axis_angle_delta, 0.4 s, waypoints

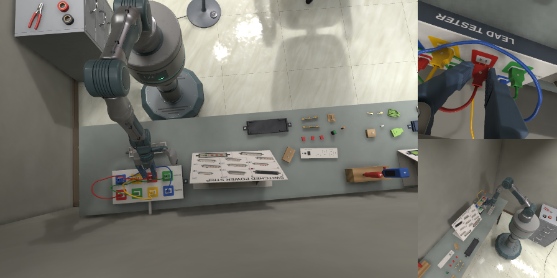R 664 -50 90, 64 -1 -77, 2 100 0, 28. Base. Camera 689 221 1307, -14 2 -99, 11 99 1

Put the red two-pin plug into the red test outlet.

position: 0.0 0.0 -1.0; rotation: -0.49 0.16 0.86 0.1; gripper: 1.9
base: 0.0 0.0 0.0
